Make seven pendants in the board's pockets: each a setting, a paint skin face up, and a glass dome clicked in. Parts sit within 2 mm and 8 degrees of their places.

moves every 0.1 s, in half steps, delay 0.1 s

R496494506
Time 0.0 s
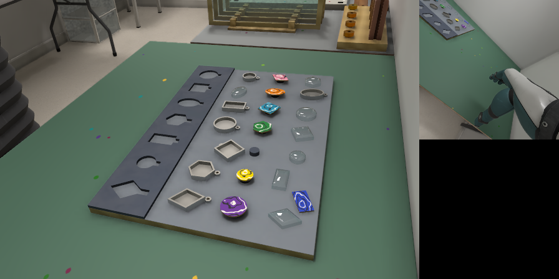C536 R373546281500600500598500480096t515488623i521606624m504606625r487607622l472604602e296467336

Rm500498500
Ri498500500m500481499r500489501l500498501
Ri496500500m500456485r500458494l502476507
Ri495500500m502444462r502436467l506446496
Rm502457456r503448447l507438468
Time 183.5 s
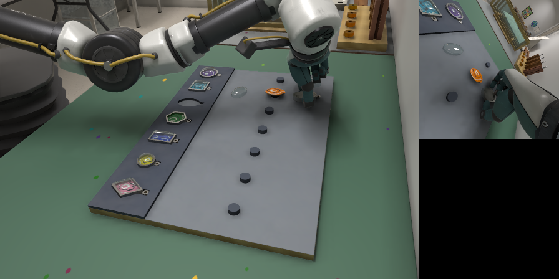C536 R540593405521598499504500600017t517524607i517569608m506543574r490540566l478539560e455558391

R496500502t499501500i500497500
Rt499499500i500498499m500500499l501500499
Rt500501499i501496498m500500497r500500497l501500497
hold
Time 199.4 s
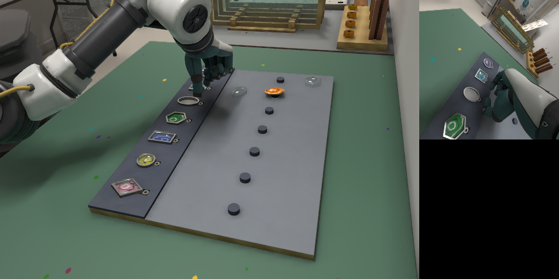C536 R487586407500600499530500595011t517529607i518565608m506544574r490540566l478539560e411564359

R461508501
R479508501
R491504500
hold
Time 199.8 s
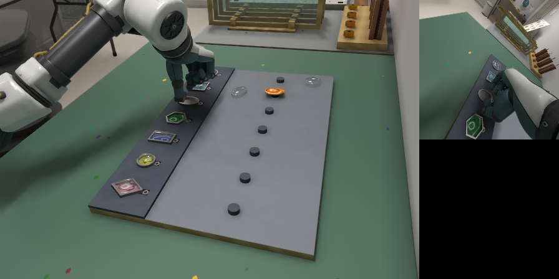C536 R482588407500600500531500595011t517529607i518565608m506544574r490540566l478539560e407564355

R498498501
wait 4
R499498503
hold
hold
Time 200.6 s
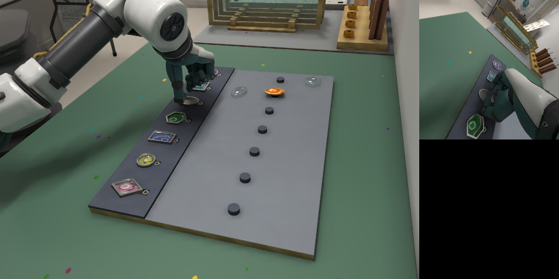C536 R482589407500600500531500595011t517529607i518565608m506544574r490540566l478539560e407564355

R498496501
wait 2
R513488490500506500500t499495500i499505499
R528478476500514500500
R551472458499524498500
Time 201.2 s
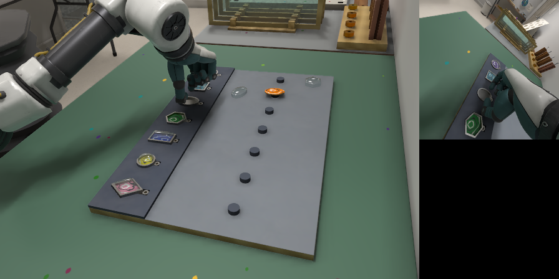C536 R483588406500600500533500594014t517527607i517567608m506544574r490540566l478539560e407564354

R565472445499532498500t500498500
R575474438500536500500
R577476434500536500500
R576478437499536498500
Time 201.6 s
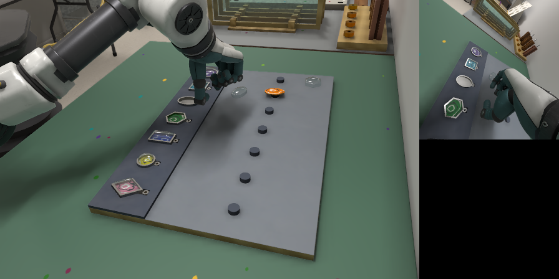C536 R496583394499600500553500585018t517524607i517570607m506544574r490540566l478539560e412558351

R573478439499534498500
R562480448499530498500
R550484456499524498500
R532488474499516498500
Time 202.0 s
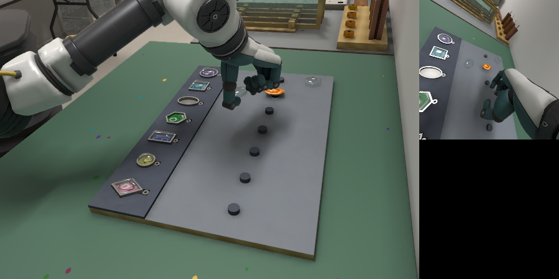C536 R510580382500600500570500571018t517524607i517570607m506544574r490540566l478539560e419554353

R519492484499510498500
hold
R499498498
hold
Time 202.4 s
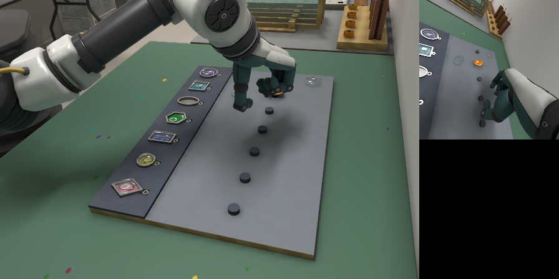C536 R514579379500600500574500567018t517524607i517570607m506544574r490540566l478539560e421553355

hold
hold
R502498513500494500500
R507502523499486498500
R513504541497474499500
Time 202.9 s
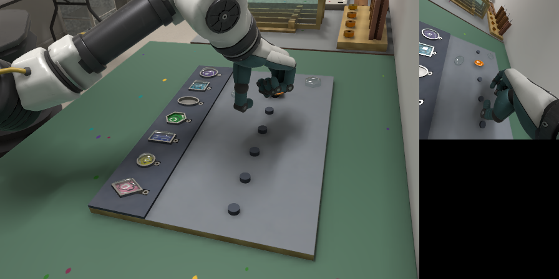C536 R515579381501600500572500570018t517524607i517570607m506544574r490540566l478539560e423553357

R517508554496464497500
R518508562498460496500
R518510562498458496500
R517510558498460496500
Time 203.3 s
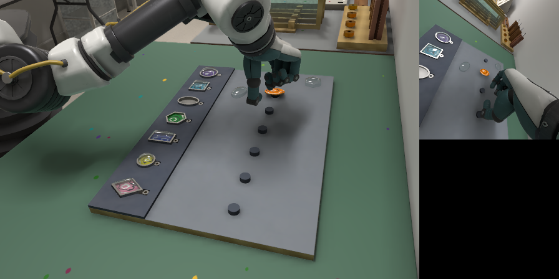C536 R519582390502600499554500584018t517524607i517570607m506544574r490540566l478539560e429554367

R519510558498460496500
R519510558498460496500
R518508560498460496500
R513510551498466496500
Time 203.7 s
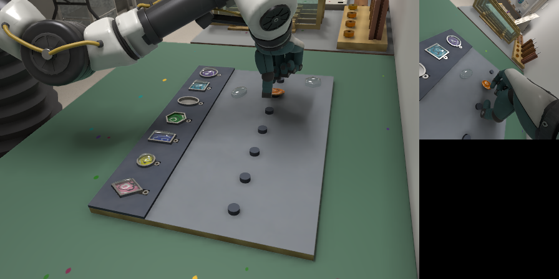C536 R524585403505600499526500597018t517524607i517570607m506544574r490540566l478539560e440548384

R511510541498472496500
R506512526498482496500
R501510517501490497500
R499508507
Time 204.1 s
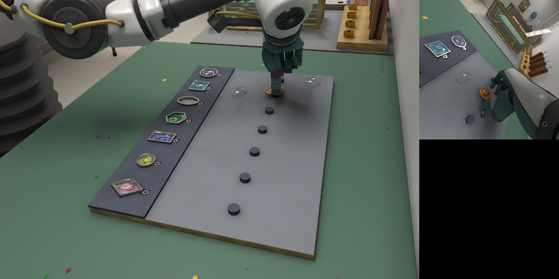C536 R526588409507600499512501599018t517524607i517570607m506544574r490540566l478539560e444543390

hold
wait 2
R496496502
hold
R496502502500506500500
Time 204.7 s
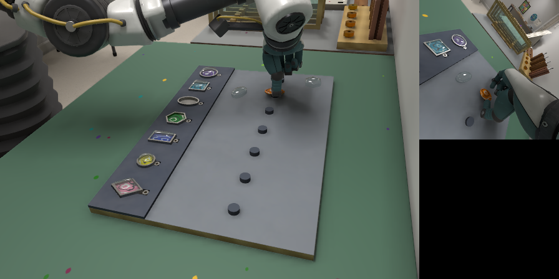C536 R526589410507600500511500599018t517524607i517570607m506544574r490540566l478539560e444542391

R495508504498516501500
R495514503498518501500
R497512504499512498500
R496508502t501505499i501495500
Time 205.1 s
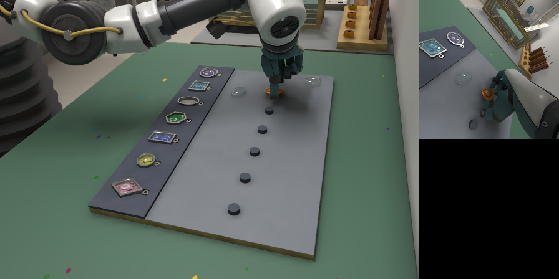C536 R526591410506600498520500598018t517524607i517570607m506544574r490540566l478539560e442546391

R496504502
Rt501505500
Ri500498500
R496498502
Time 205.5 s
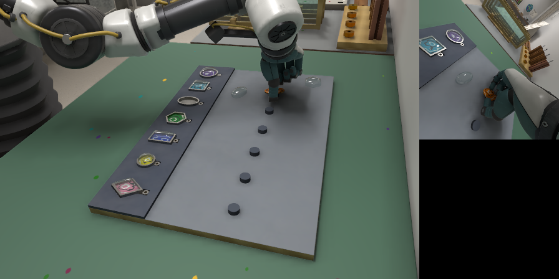C536 R526593410507600498521500598011t518528606i518565607m506544574r490540566l478539560e442547391

Rt500498499i500498499m500500499r500500499l501500499
Rt499498499m500500497r500500497l501500498
Rt499500499i500497499l501500497
Rt500501500i500498500m500500497r500500497
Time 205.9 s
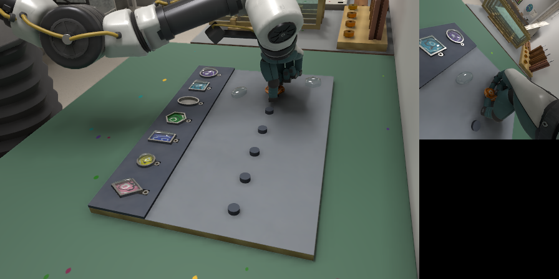C536 R526593410507600498521500598011t517527606i518563607m507544572r490540564l479539558e441547391

Rt501502501i500501501m500500502r500500502l500500502
Rt500502500i500500501m500500502r500500502l500500502
Rt500501500i500502501
Rt500501500m500500501r500500501l500500501
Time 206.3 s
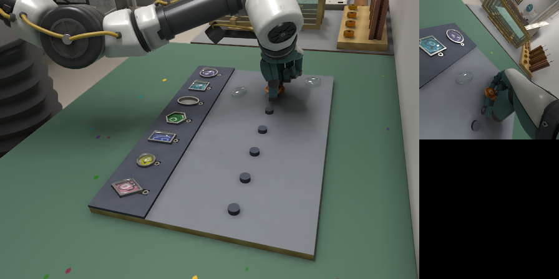C536 R526593410507600498521500598009t517529606i518563607m507544573r490540565l479539559e441547391

Rr500500501
R496494500
hold
hold
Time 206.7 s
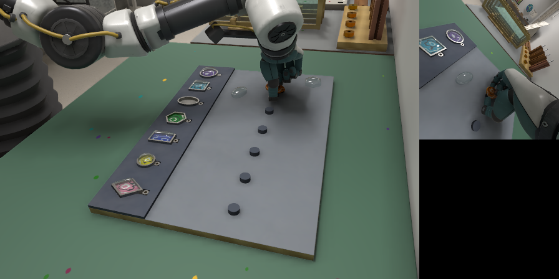C536 R526593410507600498521500598009t517530606i518564608m507544574r490540566l479539560e441547391

hold
hold
hold
hold
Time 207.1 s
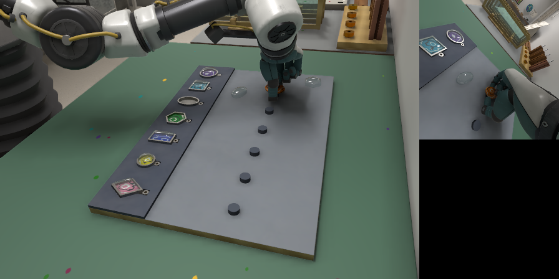C536 R526593410507600498521500598009t517530606i518564608m507544574r490540566l479539560e441547391

hold
hold
hold
hold
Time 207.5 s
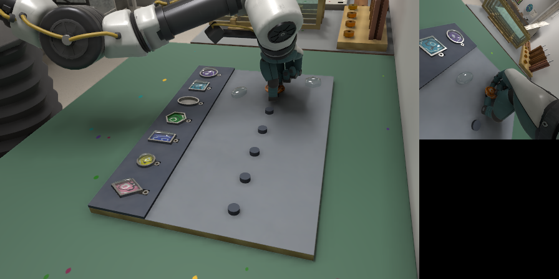C536 R526593410507600498521500598009t517530606i518564608m507544574r490540566l479539560e441547390

hold
hold
R497498499
R498500496t499494500i499506500
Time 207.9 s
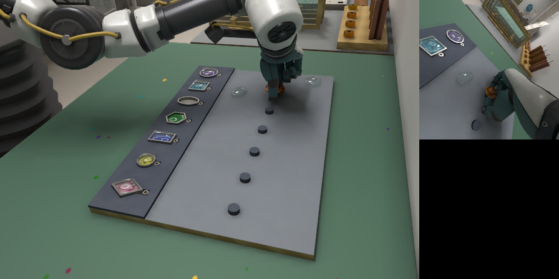C536 R526593410507600498521500598009t517530606i518564608m507544574r490540566l479539560e441547390

R499500494t499493501i499507500
R499500494t499494500
hold
hold
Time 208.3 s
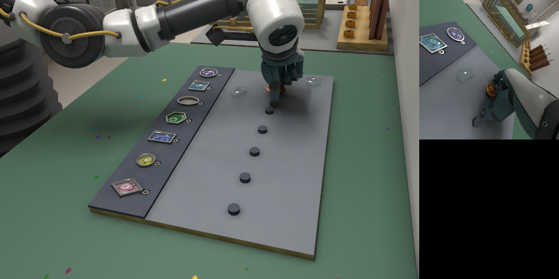C536 R526594409507600498521500598019t516523607i517571608m507544574r490540566l479539560e442546390

hold
hold
hold
R496496497
R495494494
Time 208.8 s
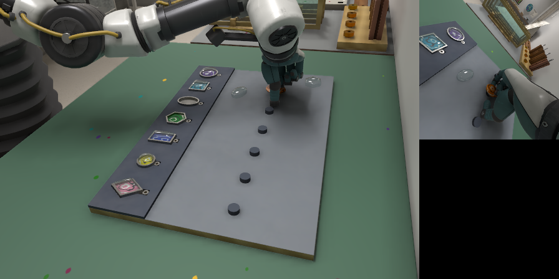C536 R526594409507600498521500598020t516523606i517571608m507544574r490540566l479539560e442546390

R494492492
R495492494
R496492497
R497492504
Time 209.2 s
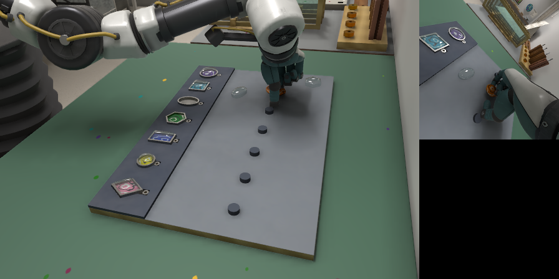C536 R526593407507600498521500598020t516523606i517571608m507544574r490540566l479539560e441547389

R498492510
R500496513
R499496512
R498496510
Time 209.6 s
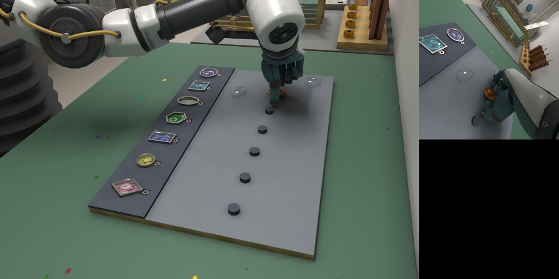C536 R526593409507600498521500598020t516523606i517571608m507544574r490540566l479539560e442546390

hold
R497496504
hold
hold
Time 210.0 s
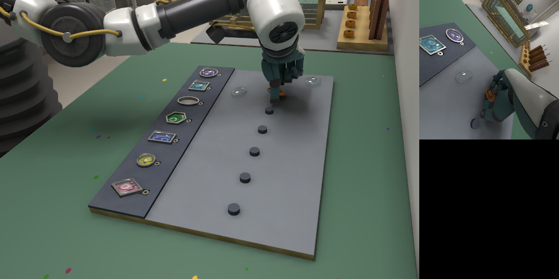C536 R526593409507600498521500598020t516523606i517571608m507544574r490540566l479539560e442546391

hold
hold
hold
hold
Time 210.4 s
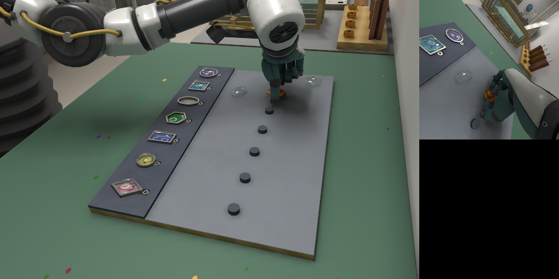C536 R526593410507600498521500598020t516523606i517571608m507544574r490540566l479539560e442546391

hold
hold
hold
hold
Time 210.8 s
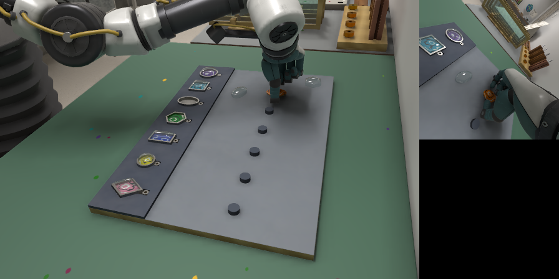C536 R526593410507600498521500598020t516523606i517571608m507544574r490540566l479539560e442546391

hold
hold
hold
hold
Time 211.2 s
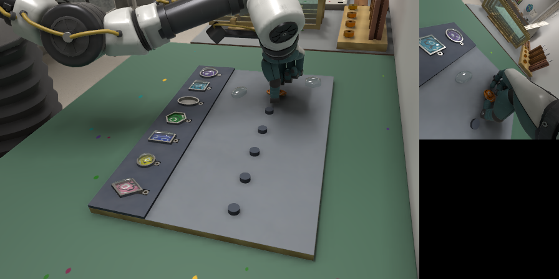C536 R526593410507600498521500598020t516523606i517571608m507544574r490540566l479539560e442546391

hold
hold
hold
hold
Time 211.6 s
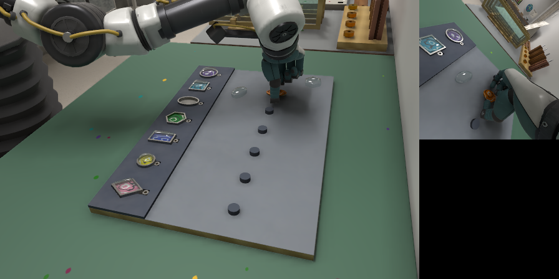C536 R526593410507600498521500598020t516523606i517571608m507544574r490540566l479539560e442546391

R498496501t500501500i500499500
R500496500t500503499i500497499m500500498r500500498l500500498
R500496500500502500500t500501500i500499500m500500501r500500501l501500500
Rt500502499i500498499m500500499r500500499l500500499
Rt500499500i500499500m500500501r500500501l500500501
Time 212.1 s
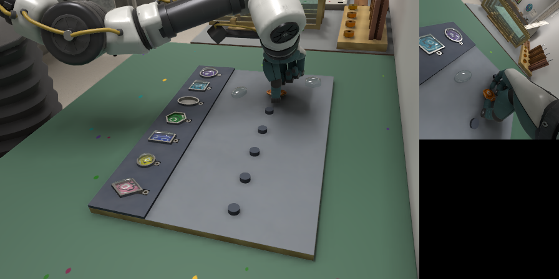C536 R527593409507600498522500598017t516525606i517569607m507544574r490540566l479539559e442546391

Rt500501500i500498500m500500499r500500498l500500499
Ri500498500m500500497r500500497l501501498
R498498501t501504501i500496501m500500501r500500501l501500501
Rt501502500i500500501
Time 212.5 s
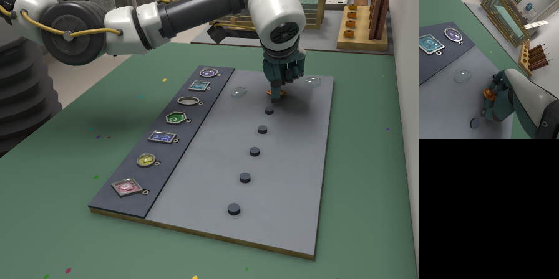C536 R527593409507600498522500598015t516526606i517567607m507544572r490540564l479539558e442546391

Ri501498499m500500501r500500501l500500501
R496496502t500502500i500499500m500500501r500500501
Rt500500499i500497499r500500499
Rt500501500i500497500m500500498r500501498l500500498
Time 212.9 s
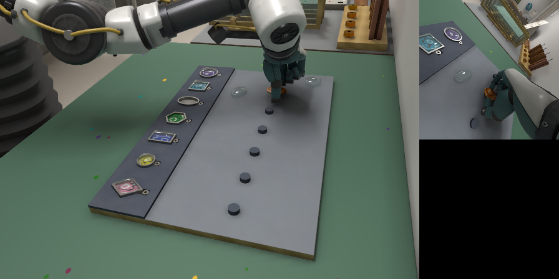C536 R527593409507600498522500598011t517528606i518565608m507543574r490540566l479539559e442545391

Ri500499500m499500500r500501500l500500501
Rt500502500i500499500m500500498r500500499l500500499
Rt500501500i500501500m500500502r500500502l500500501
hold
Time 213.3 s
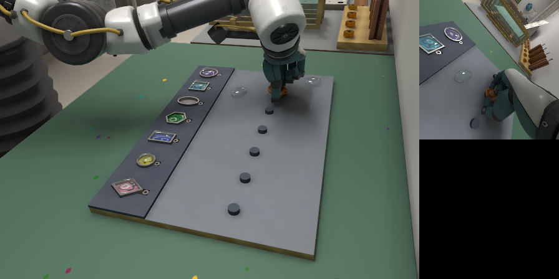C536 R527593409507600498522500598009t517529606i518564607m506543573r490541565l478539559e442545391

Rr500500501
hold
hold
R496494500t500493501i499506500
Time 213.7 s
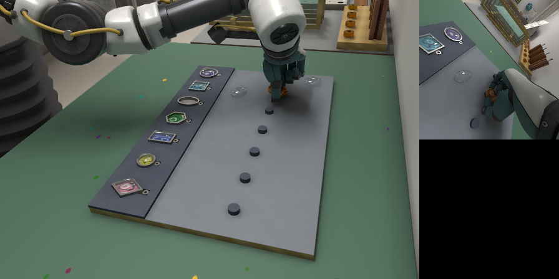C536 R527593409507600498522500598010t517529606i518564607m506543574r490541566l478539559e442545391

hold
R496494500
Rt500498500
Ri500501500
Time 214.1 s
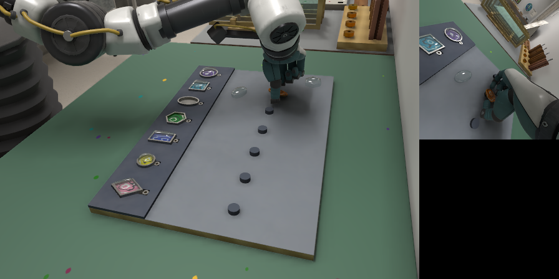C536 R527593409507600498522500598019t517523607i517570608m506543574r490541566l478539559e442546391

hold
hold
hold
hold
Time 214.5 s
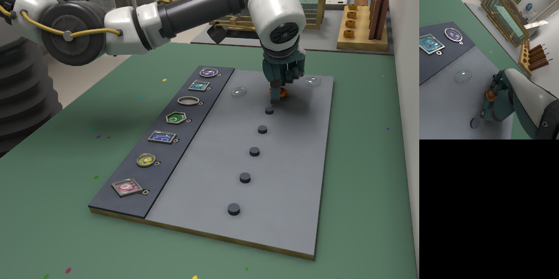C536 R527593409507600498522500598020t517523607i517571608m506543574r490541566l478539559e442546391

hold
hold
hold
hold
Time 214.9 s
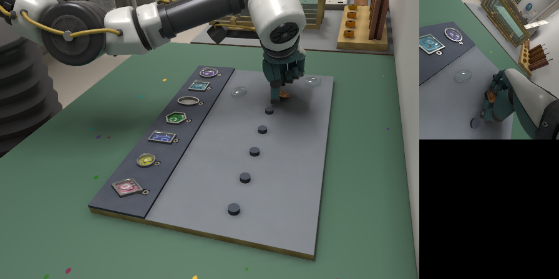C536 R527593409507600498522500598020t517523607i517571608m506543574r490541566l478539559e442546391

hold
hold
hold
hold
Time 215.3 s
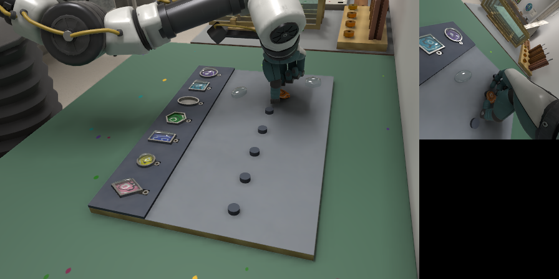C536 R527593409507600498522500598020t517523607i517571608m506543574r490541566l478539559e442546391

hold
hold
hold
hold
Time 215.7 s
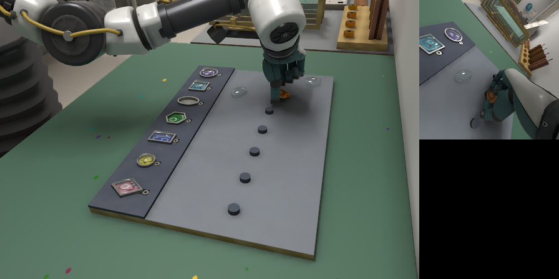C536 R527593409507600498522500598020t517523607i517571608m506543574r490541566l478539559e442546391

R496488502
R496482502
R496482502
R495486503500502500500
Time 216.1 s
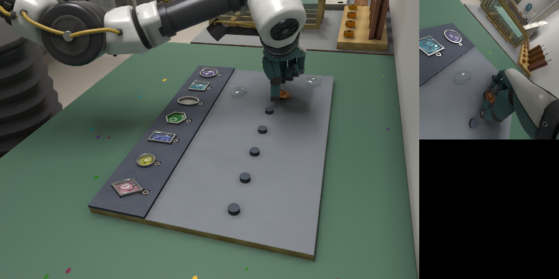C536 R527591409507600498522500598020t517523607i517571608m506543574r490541566l478539559e442546391

R491486509500508500500
R486484513500512500500
R484490517500516500500
R484496518500516500500
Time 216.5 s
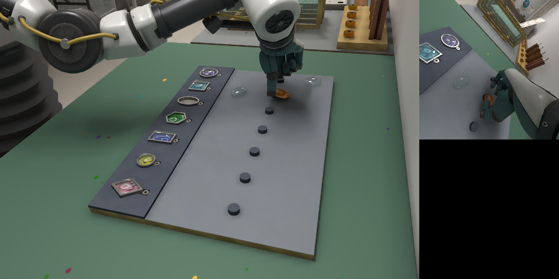C536 R526589411507600498527500596020t517523607i517571608m506543574r490541566l478539559e440548390

R487502515500512500500
R490504511500508500500
R494508505
R496510502
